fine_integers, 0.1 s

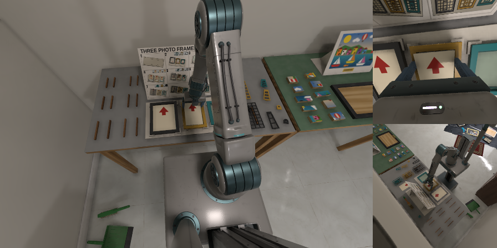R 509 53 38, 12 6 -99, 0 -100 -6, 99. Base. Head -6 62. Camera -12 145 797, 47 -5 -88, -10 -99 0
50912,5306,3774,-30763,127,-1858,9896,0,0,0,-1033,10835

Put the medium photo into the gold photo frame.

50976,4903,3764,-30758,140,-1867,8899,-17,0,2,-1039,10832
